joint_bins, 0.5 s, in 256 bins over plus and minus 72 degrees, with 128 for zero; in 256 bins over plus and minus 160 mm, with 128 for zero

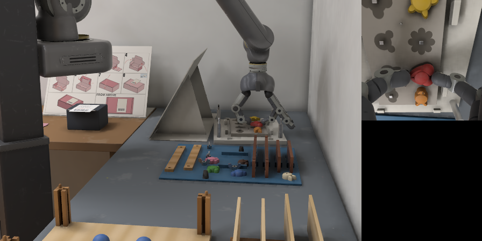R joints 0 62 -7 79 -2 45 18, 697 -51 42, 0 0 -100, 77 -64 1, 31, tips 0 -29 158, 30 113 167, 0 25 160, -30 112 167. Torso joints 866. Base. Camera -451 -1319 453, 54 81 -23, 83 -55 -1

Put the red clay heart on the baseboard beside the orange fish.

128 129 128 127 128 128 128 28 128 128 128 128 128 128 128 128 128 128 128 128 128 128 128 128
